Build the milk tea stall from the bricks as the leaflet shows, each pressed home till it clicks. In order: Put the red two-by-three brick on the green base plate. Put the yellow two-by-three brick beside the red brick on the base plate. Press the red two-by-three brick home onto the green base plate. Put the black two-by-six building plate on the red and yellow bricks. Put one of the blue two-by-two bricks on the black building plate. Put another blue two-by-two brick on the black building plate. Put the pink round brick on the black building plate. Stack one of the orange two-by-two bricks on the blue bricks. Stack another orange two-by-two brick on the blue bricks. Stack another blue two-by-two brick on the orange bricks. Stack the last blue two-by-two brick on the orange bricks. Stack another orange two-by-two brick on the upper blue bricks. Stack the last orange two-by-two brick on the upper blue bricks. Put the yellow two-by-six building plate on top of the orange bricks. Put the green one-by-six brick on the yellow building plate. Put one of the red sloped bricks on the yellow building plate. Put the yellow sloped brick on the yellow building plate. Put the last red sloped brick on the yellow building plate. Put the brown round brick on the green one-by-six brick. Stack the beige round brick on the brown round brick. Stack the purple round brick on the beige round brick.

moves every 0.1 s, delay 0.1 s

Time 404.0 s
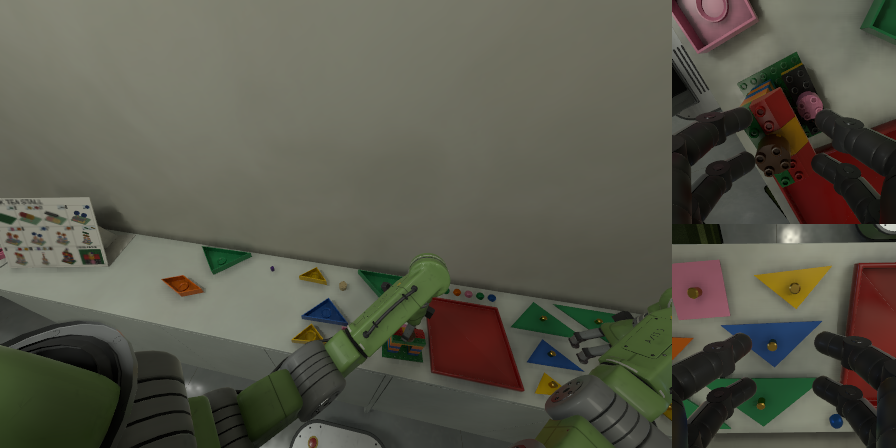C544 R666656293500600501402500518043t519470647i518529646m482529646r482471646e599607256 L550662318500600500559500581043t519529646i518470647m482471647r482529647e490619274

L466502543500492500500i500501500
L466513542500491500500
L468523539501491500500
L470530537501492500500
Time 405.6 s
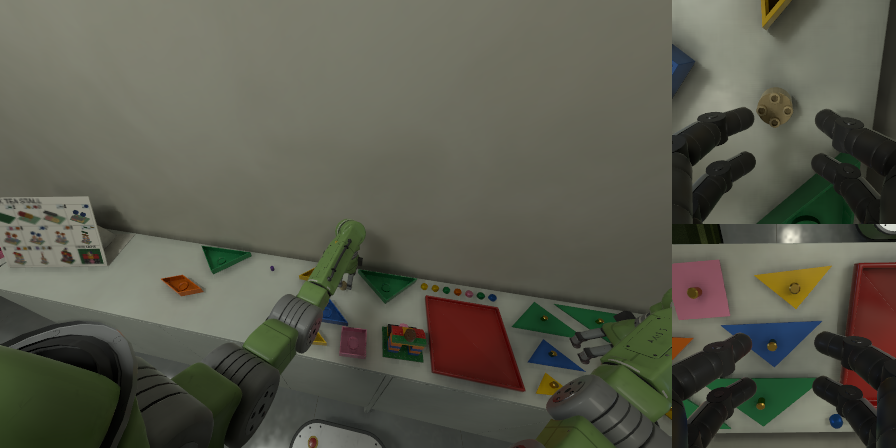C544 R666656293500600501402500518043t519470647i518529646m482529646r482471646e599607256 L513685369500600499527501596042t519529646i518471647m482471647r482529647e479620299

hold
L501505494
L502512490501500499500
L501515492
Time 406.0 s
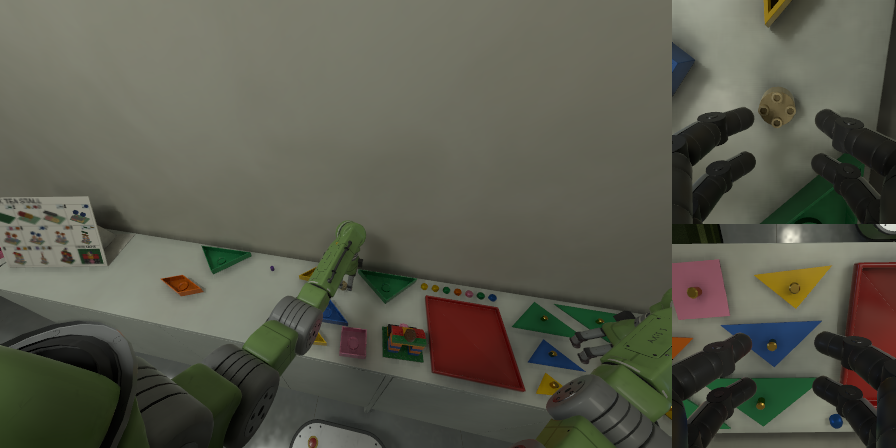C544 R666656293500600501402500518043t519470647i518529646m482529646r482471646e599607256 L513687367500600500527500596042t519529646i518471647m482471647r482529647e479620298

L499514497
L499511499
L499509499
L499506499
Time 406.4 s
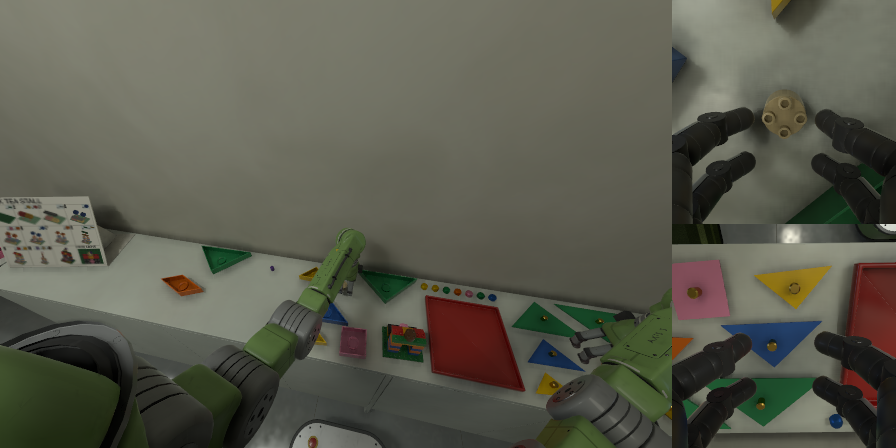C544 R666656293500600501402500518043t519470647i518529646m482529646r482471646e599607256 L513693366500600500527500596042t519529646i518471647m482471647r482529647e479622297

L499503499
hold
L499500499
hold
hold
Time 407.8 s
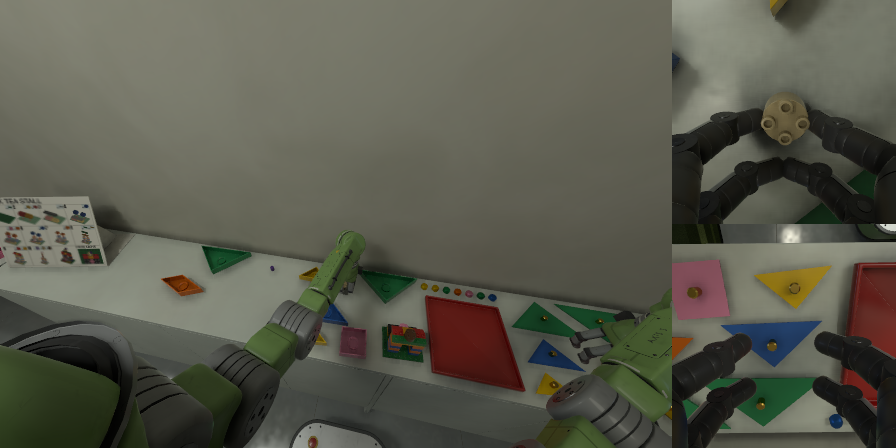C544 R666656293500600501402500518043t519470647i518529646m482529646r482471646e599607256 L513694366500600500527500596025t519521646i518480646m482495640r482505640e479623297

Li500537480m500519489r500481489
L499498499
L499496499
L499494499
L499488499
L499483499
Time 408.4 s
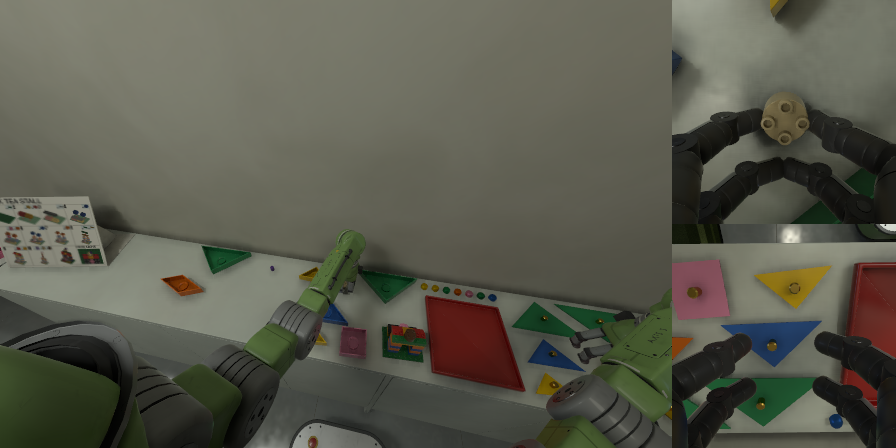C544 R666656293500600501402500518043t519470647i518529646m482529646r482471646e599607256 L513693366500600501527499596025t519521646i518480646m482495640r482505640e479623297

L499479498
L498477499
L499479499
L499485499
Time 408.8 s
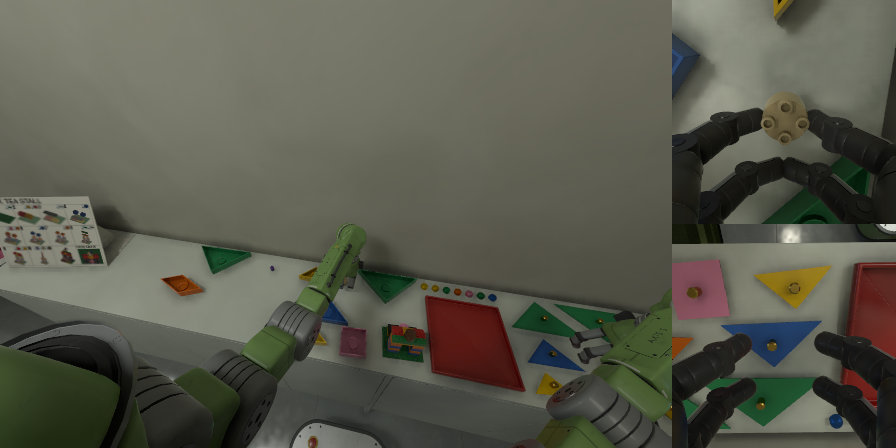C544 R666656293500600501402500518043t519470647i518529646m482529646r482471646e599607256 L513685366500600501527499596025t519521646i518480646m482495640r482505640e478622296

L499492499
hold
hold
L503498493500494500500
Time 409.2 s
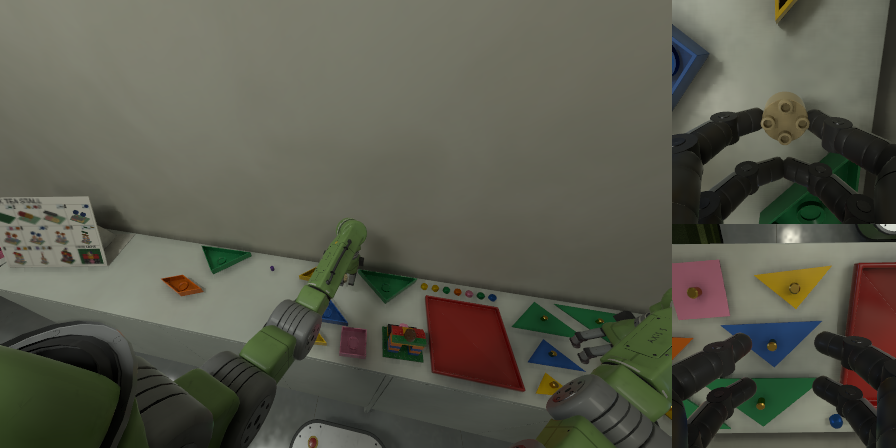C544 R666656293500600501402500518043t519470647i518529646m482529646r482471646e599607256 L513681366500600501527499596025t519521646i518480646m482495640r482505640e478621297

L509495487500487500500
L514493480500479500500
L516491477500472500500
L519488473499466500500
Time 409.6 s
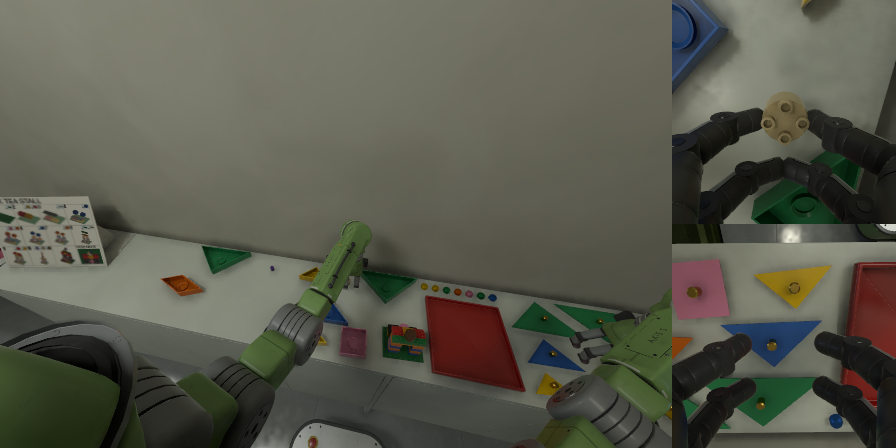C544 R666656293500600501402500518043t519470647i518529646m482529646r482471646e599607256 L517679362500600501510499600025t519521646i518480646m482495640r482505640e479621293

L521484472499463500500
L521482472499461500500
L520480473500461499500
L519477474500461499500e507491489
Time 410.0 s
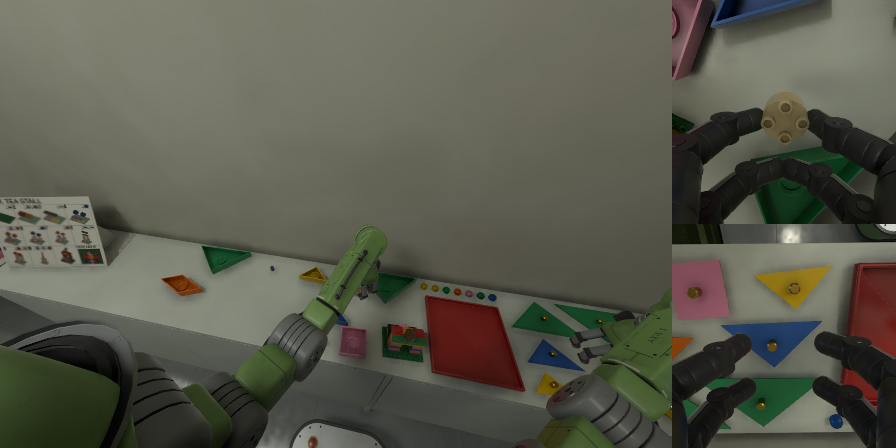C544 R666656293500600501402500518043t519470647i518529646m482529646r482471646e599607256 L526673350500600501459499591025t519521646i518480646m482495640r482505640e482620287

L519475475499461500500e508490493
L518474476499461500500
L518475476499461499500
L519478474499461499500
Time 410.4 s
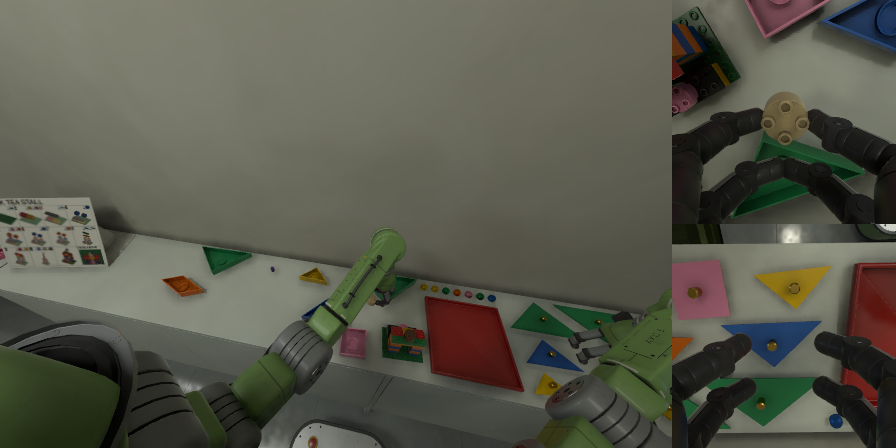C544 R666657293500600501402500518043t519470647i518529646m482529646r482471646e599607256 L534665340500600501416499554025t519521646i518480646m482495640r482505640e484617282

L521481472499461500500
L521487471499461500500
L522492471499462499500
L520499472499465499500
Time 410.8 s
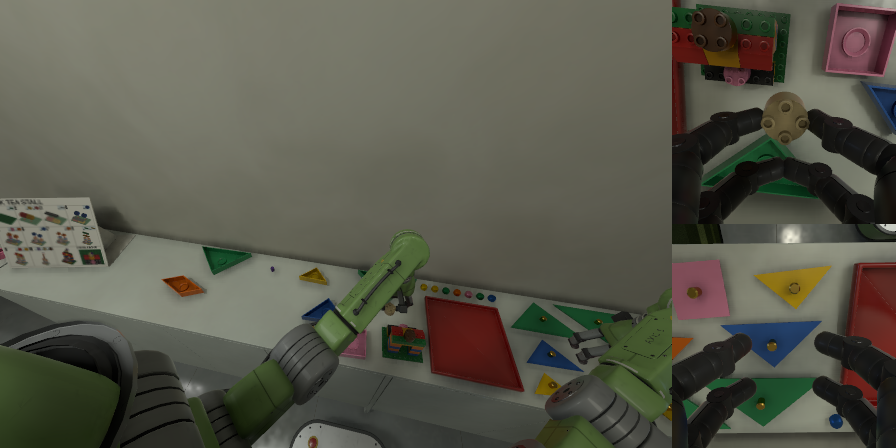C544 R666657293500600501402500518043t519470647i518529646m482529646r482471646e599607256 L543657329500600501400500499025t519521646i518480646m482495640r482505640e487610278

L518502476499469500500
L514503481500476500500
L510503485500482499500
L507503489500488499500
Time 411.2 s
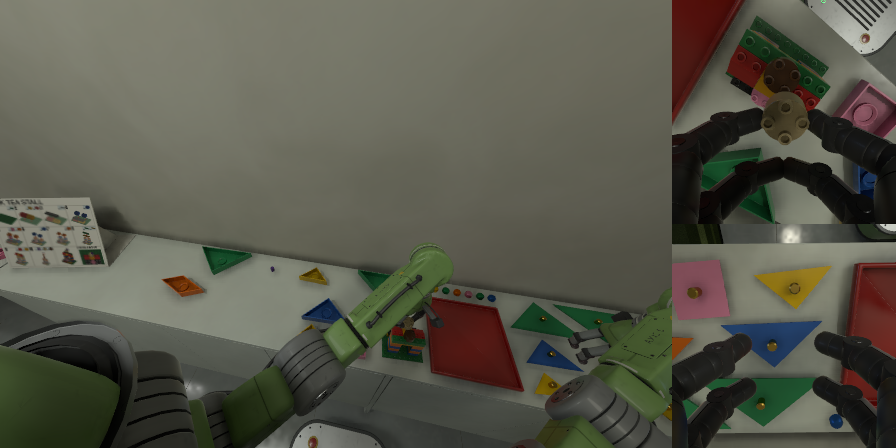C544 R666657293500600501402500518043t519470647i518529646m482529646r482471646e599607256 L551657319499600501410500456025t519521646i518480646m482495640r482505640e489607274

L505502492500493500500
L502500494
hold
L499499499500500499500
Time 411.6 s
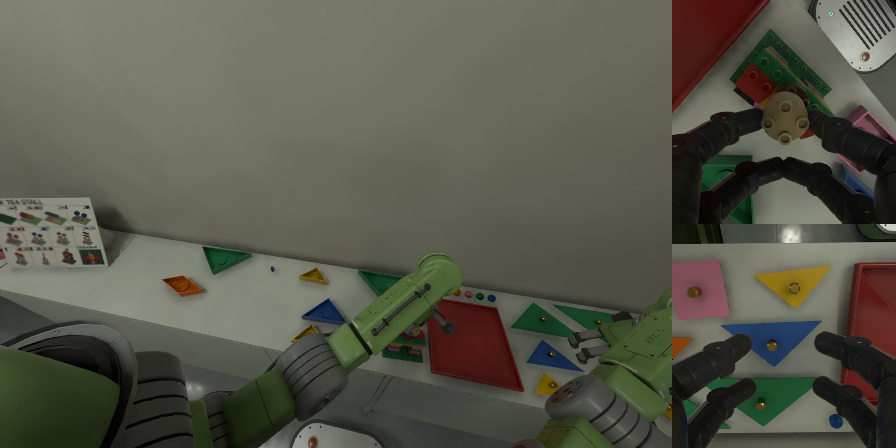C544 R666657293500600501402500518043t519470647i518529646m482529646r482471646e599607256 L554659315499600501416500445025t519521646i518480646m482495640r482505640e490607272

hold
hold
L495504498500497500500
L493508497499495500500
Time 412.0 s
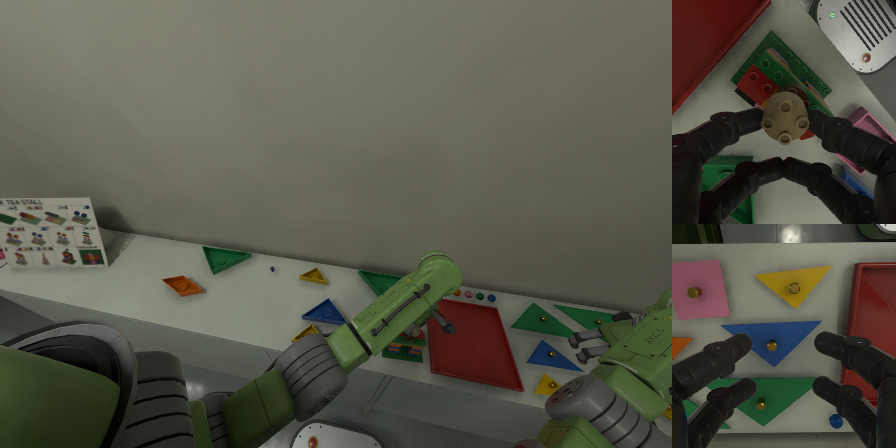C544 R666657293500600501402500518043t519470647i518529646m482529646r482471646e599607256 L554658315500600501416500445025t519521646i518480646m482495640r482505640e490607272

L494509498499496500500
L497507499
L498506499
L499503499
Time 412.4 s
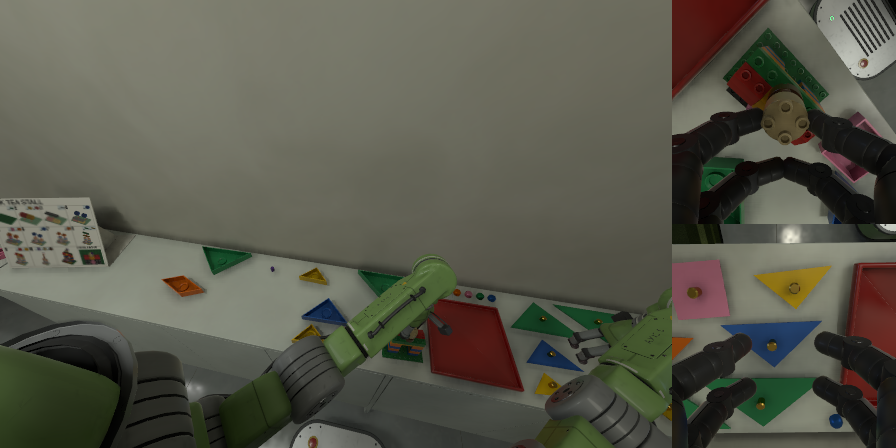C544 R666657293500600501402500518043t519470647i518529646m482529646r482471646e599607256 L553662315500600499419500441025t519521646i518480646m482495640r482505640e489608272

L500501500
hold
L498500500
L497500499
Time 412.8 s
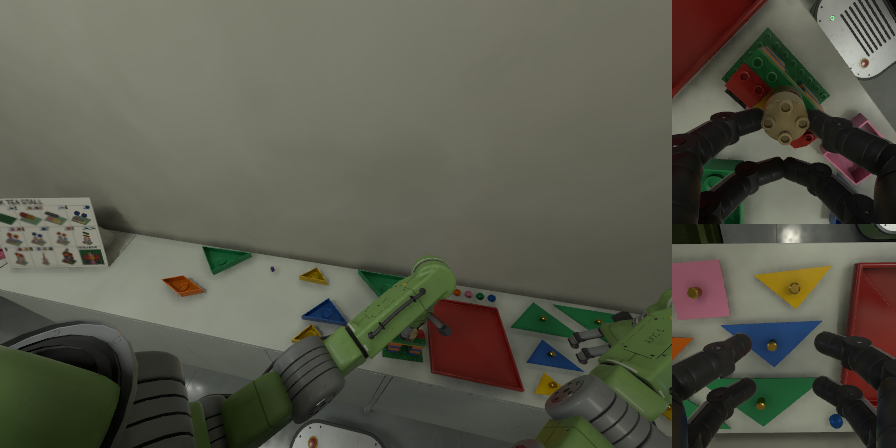C544 R666657293500600501402500518043t519470647i518529646m482529646r482471646e599607256 L553663315500600500419500441025t519521646i518480646m482495640r482505640e489609272

L497500498
L498500497
L499500497501500500500
L500500498
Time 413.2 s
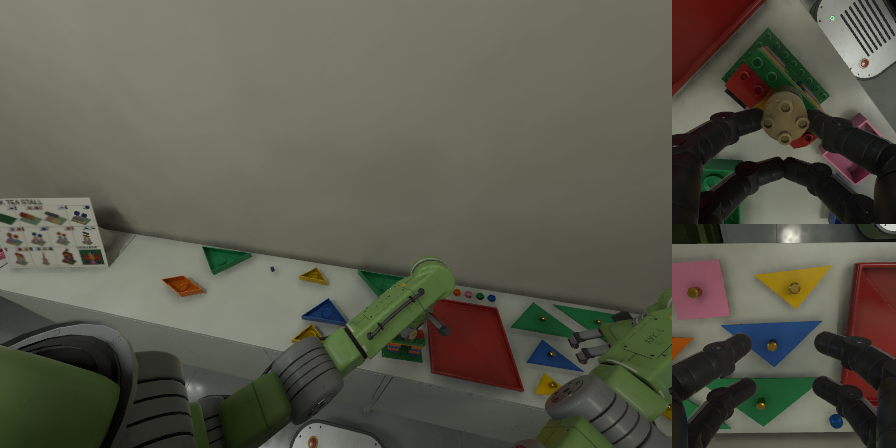C544 R666657293500600501402500518043t519470647i518529646m482529646r482471646e599607256 L552663315500600500419500441025t519521646i518480646m482495640r482505640e488609272

L500501499
L499502500
L498503500
L499505500
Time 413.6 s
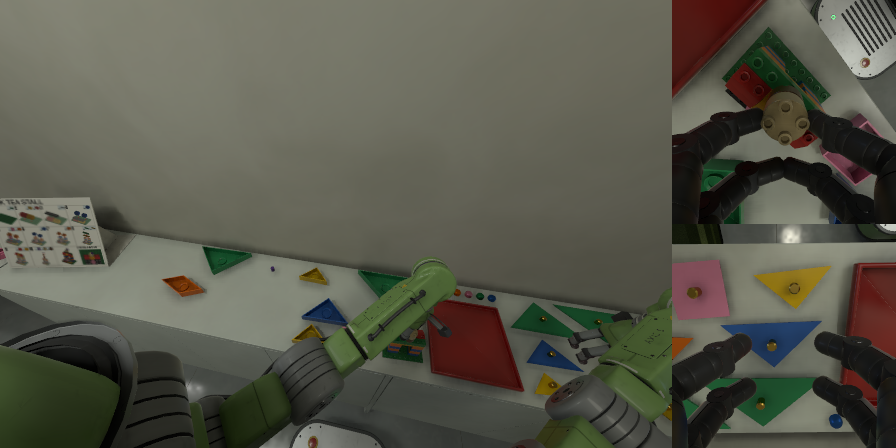C544 R666657293500600501402500518043t519470647i518529646m482529646r482471646e599607256 L553663315500600500419500441025t519521646i518480646m482495640r482505640e489609272

L499507500
L498508500
L498508500
L498509499
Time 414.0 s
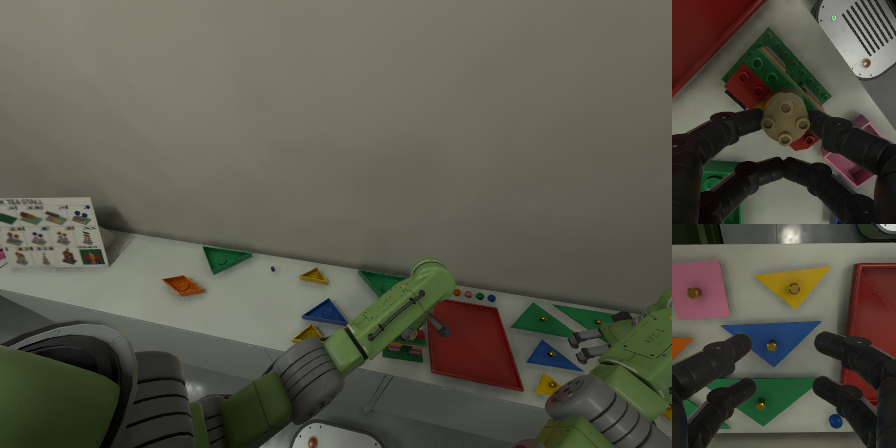C544 R666657294500600501402500518043t519470647i518529646m482529646r482471646e599607257 L553664315500600500419500441025t519521645i518480646m482495640r482505640e489610272

L498509499
hold
hold
L498504499t500487495i500520492m500510495r500490495
L498499499t500499500i500500501m500501500r500499500
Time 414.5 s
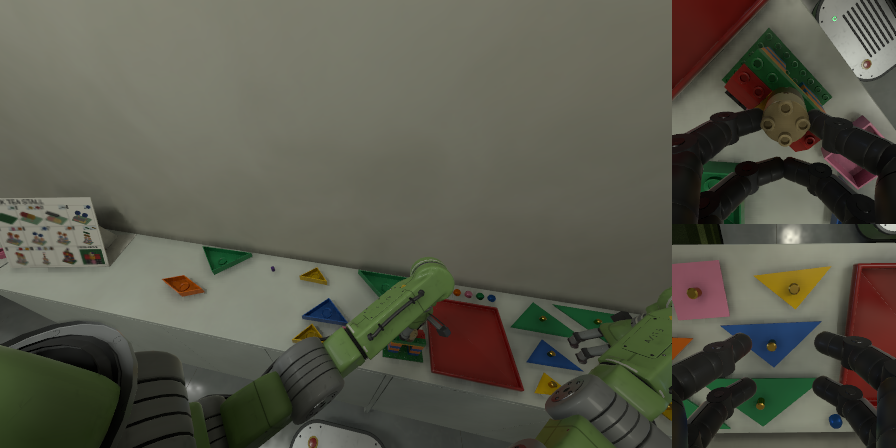C544 R666657294500600501402500518043t519470647i518529646m482529646r482471646e600607257 L553665315501600500419501441025t519521645i518480645m482495640r482505640e489610273

Lt500501500i500499500m500499500r500501500
Lt500501500i500499500m500499500r500501500
L498500499t500501500i500499500m500498500r500502500
Lt500502500i500498500m500498500r500502500
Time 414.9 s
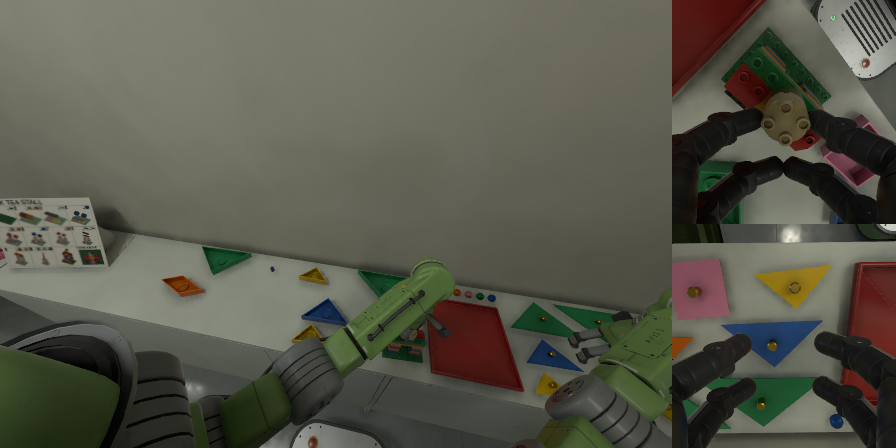C544 R666657293500600501402500518043t519470647i518529646m482529646r482471646e599607256 L553664315500600500419500441030t519523645i518478646m482493641r482507641e488609272

Lt500508500i500493500m500486503r500514503
L499499499t500508501i500492500m500483504r500517504
L499496499t500505501i500495500m500483504r500517504
L499492500t500500501m500489503r500511503
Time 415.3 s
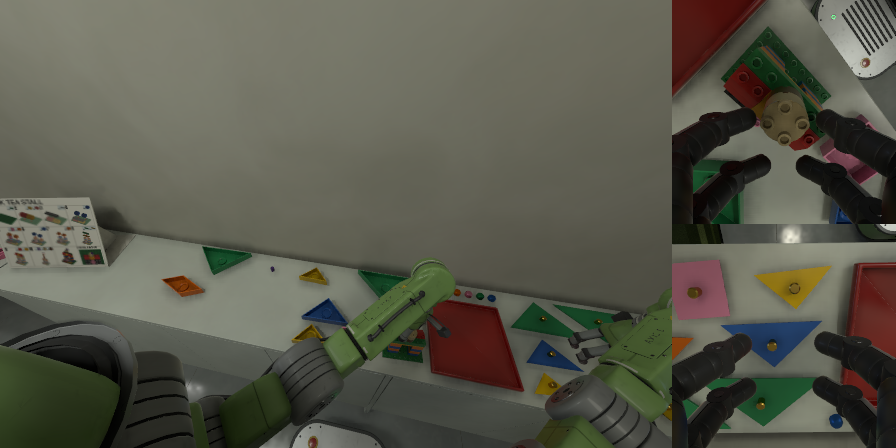C544 R666657293500600501402500518043t519470647i518529646m482529646r482471646e599607256 L553664315500600500419500441043t519530646i518471646m482480644r482520644e489609272

L498487499t500498500
L496484501500499500500m500497501r500503501
L481492509499494500500
L465503519499488499500e482506504
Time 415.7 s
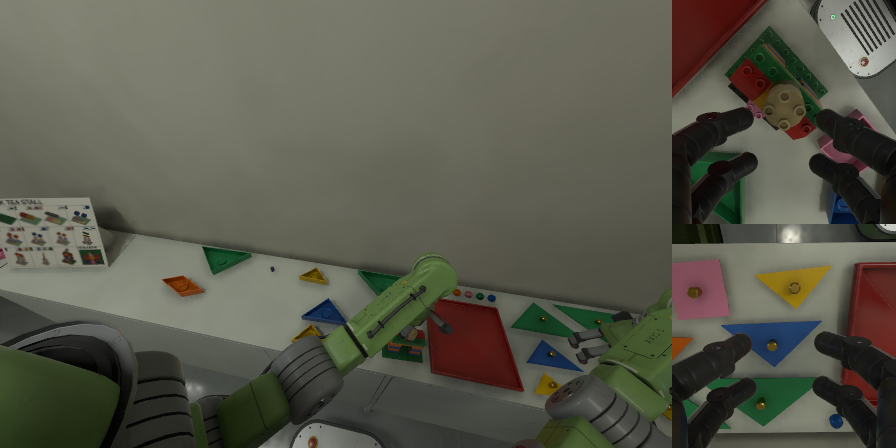C544 R666657293500600501402500518043t519470647i518529646m482529646r482471646e599607256 L552659315500600500420500440043t519529646i518471646m482472646r482528646e488607272

L453510526499484499500m500499500r500501500e476511503
L448511530499481499500e475510503
L446511531499480499500e477507504
L446512530499480499500e478507504
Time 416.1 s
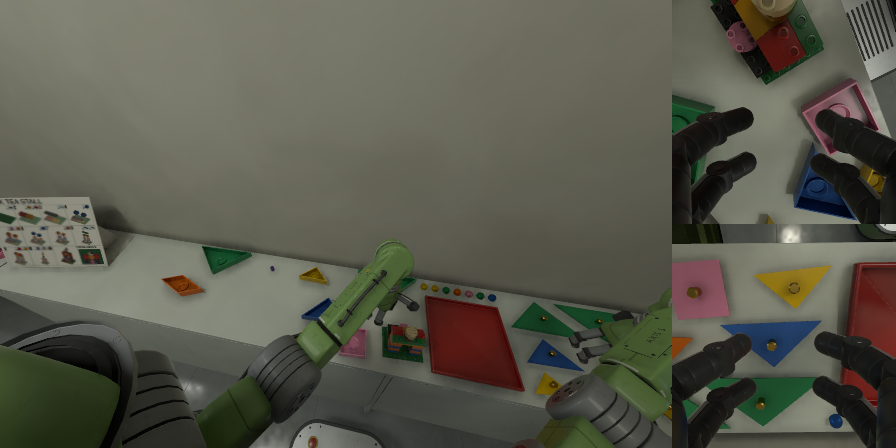C544 R666656293500600501402500518043t519470647i518529646m482529646r482471646e599607256 L532662327502600498438500422043t519529646i518471646m482471646r482529647e479610273

L447512530499480499500e481506505
L447512530500480499500e482506506
Re501499501 L447511530500480499500e484506507
L447511530500481499500
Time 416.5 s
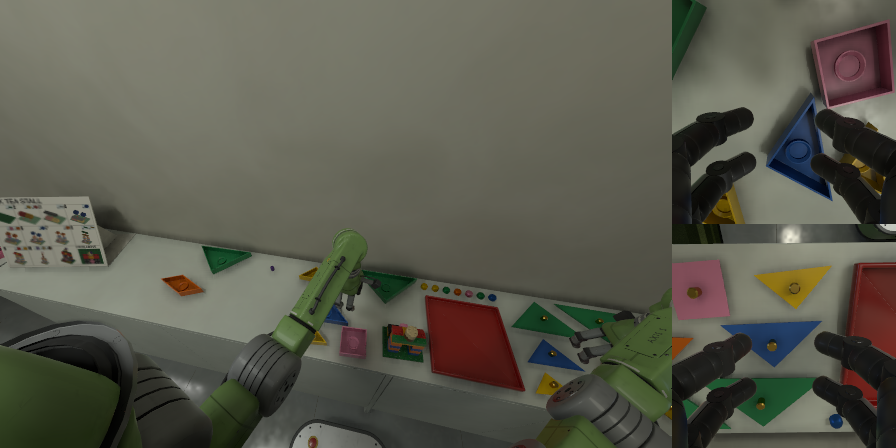C544 R666656293500600501402500518043t519470647i518529646m482529646r482471646e599607256 L510667340505600498463500407043t519529646i518471646m482471646r482529647e470612274

L447511530500481499500
L446512530501480499500
L446512530501480499500
L447512530501480499500
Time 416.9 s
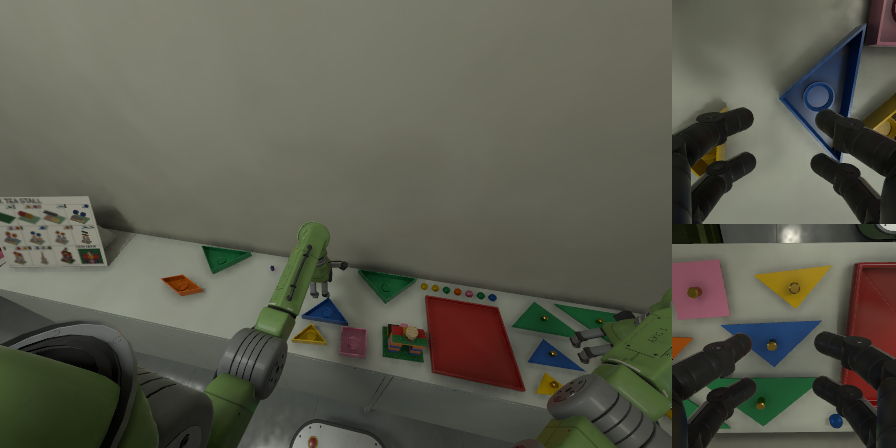C544 R666656293500600501402500518043t519470647i518529646m482529646r482471646e599606256 L488672354508600499492500400043t519529646i518471646m482471646r482529647e464613279

L447511530501480499500
L447511530501480499500
L447511530501480499500
L447511530502480499500
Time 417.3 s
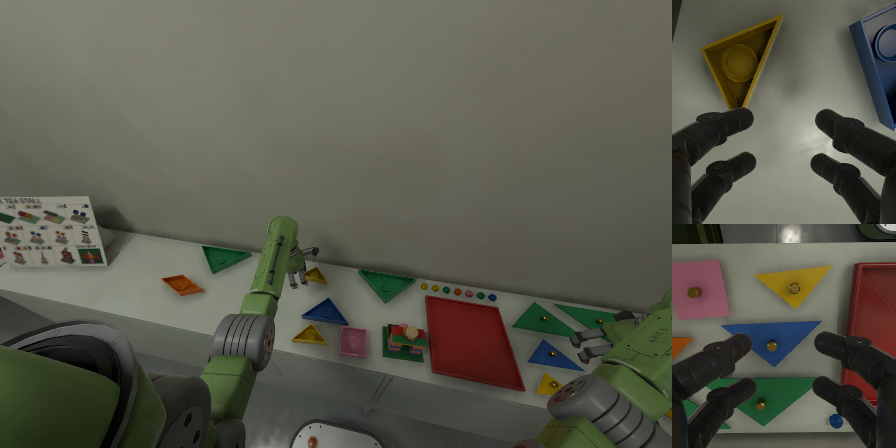C544 R666656293500600501402500518043t519470647i518529646m482529646r482471646e599606256 L466677367510599501521499402043t519529646i518471646m482471646r482529647e457613288

L447511530502480499500
L448511530502481499500
L452510528502483500500
L459508524502485500500
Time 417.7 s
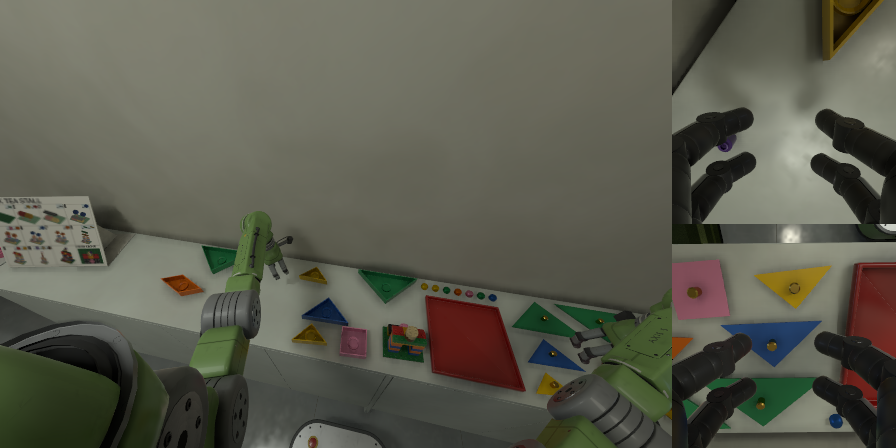C544 R666656293500600501402500518043t519470647i518529646m482529646r482471646e600606256 L444682380511599505548499412043t519529646i518471646m482471646r482529647e448611299

L468506518502487500500
L476504514502490500500
L484503509501494500500
L489501506
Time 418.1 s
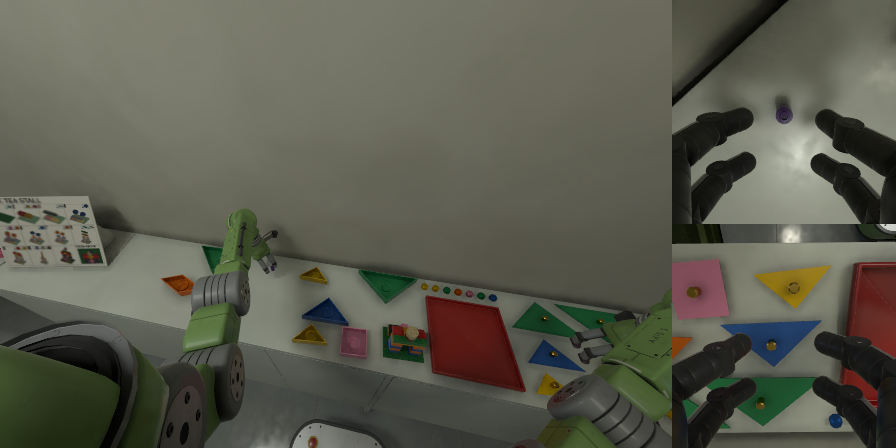C544 R666655293500600501402500518043t519470647i518529646m482529646r482471646e600606255 L432685387511599508562499422043t519529646i518471646m482471646r482529647e442607308

hold
hold
L500499499501500500500
L500499499
